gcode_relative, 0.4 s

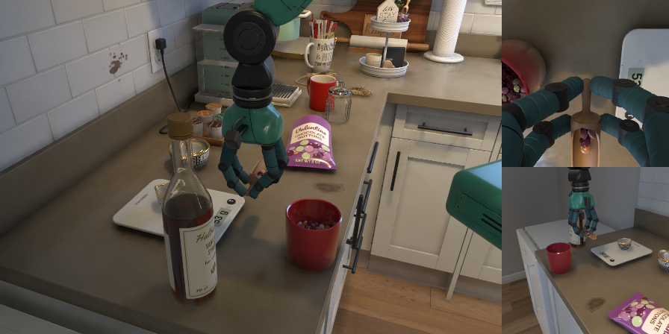R 344 415 1038, 2 -1 -100, 69 73 0, 4, tips 19 -8 146, 18 11 146, -18 18 146, -18 -18 146. Camera -212 669 1419, 79 -36 -49, -41 -91 0

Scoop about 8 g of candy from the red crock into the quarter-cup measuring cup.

G91 G1 X53.1 Y63.1 Z-4.9 A6.3 B6.0 C-1.1 S0.0
